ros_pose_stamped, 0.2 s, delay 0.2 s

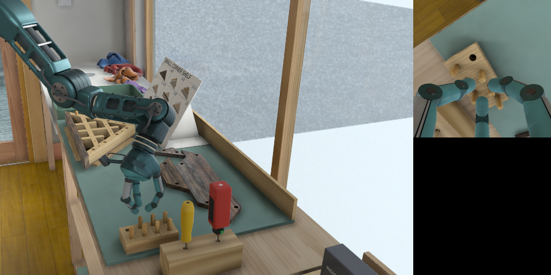R 370 -385 114, -1 0 -100, 87 50 0, 21, tips 0 -19 153, 16 9 152, -16 9 152. Base. Camera 99 -1331 725, 39 83 -39, 91 -41 4
pose: {position: {x: 0.3697, y: -0.3847, z: 0.1144}, orientation: {x: -0.502, y: -0.865, z: -0.001, w: 0.003}}
gripper: {position: 0.0210}
thumb: {thumb_x: 0.0000, thumb_y: -0.0192, thumb_z: 0.1526}
index: {index_x: 0.0162, index_y: 0.0093, index_z: 0.1521}
middle: {middle_x: -0.0161, middle_y: 0.0093, middle_z: 0.1522}
base: {forward: 0.0000, left: 0.0000, turn_left: 0.000}

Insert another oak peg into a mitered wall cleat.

pose: {position: {x: 0.3699, y: -0.3841, z: 0.0935}, orientation: {x: -0.504, y: -0.864, z: 0.001, w: 0.001}}
gripper: {position: 0.0214}
thumb: {thumb_x: 0.0000, thumb_y: -0.0188, thumb_z: 0.1525}
index: {index_x: 0.0163, index_y: 0.0093, index_z: 0.1521}
middle: {middle_x: -0.0161, middle_y: 0.0091, middle_z: 0.1521}
